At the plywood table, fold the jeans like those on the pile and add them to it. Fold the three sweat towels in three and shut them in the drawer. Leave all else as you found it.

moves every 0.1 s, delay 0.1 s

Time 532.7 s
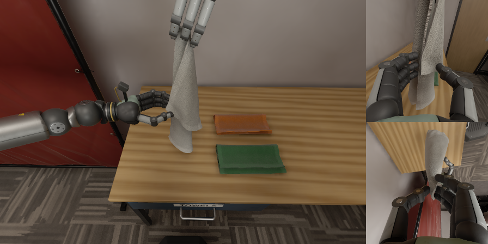C548 R504537346473594521482517403000t500498640i523525647m500516643r477521647e580479273 L490592341599504514514499401037t500528645i523473647m500474647r477473646e369563275 E500549

hold
hold
hold
hold
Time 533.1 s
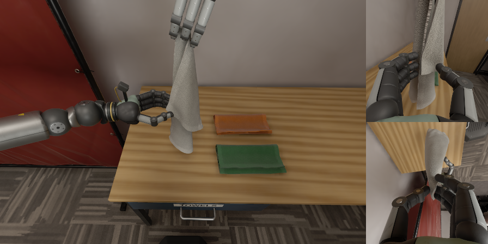C548 R504537346473594521482517403000t500498640i523525647m500516643r477521647e580479273 L490592341599504514514499401037t500528645i523473647m500474647r477473646e369563275 E500549

hold
hold
hold
hold
hold
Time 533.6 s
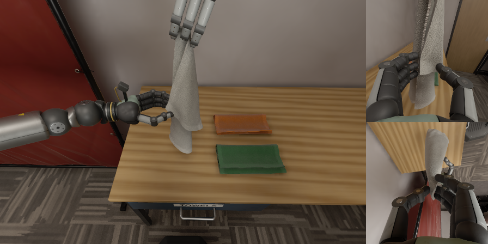C548 R504537346473594521482517403000t500498640i523525647m500516643r477521647e580479273 L490592341599504514514499401037t500528645i523473647m500474647r477473646e369563275 E500549

hold
hold
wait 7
L501499500t500498500i500502500m500503500r500501501
L502499502t500494500i500506500m500506500r500505501
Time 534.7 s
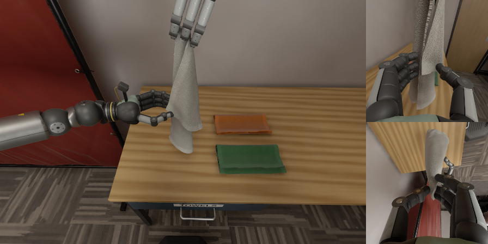C548 R504537346473594521482517403000t500498640i523525647m500516643r477521647e580479273 L490592341599504514514499401037t500528645i523473647m500474647r477473646e369563275 E500549

L502499502t500491500i500509500m500509500r500508500
L502499502t500489500i500511500m500511500r500511500
L502499502t500489500i500511500m500506500r500512500
L502500502t500495500i500506500m500506500r500506500
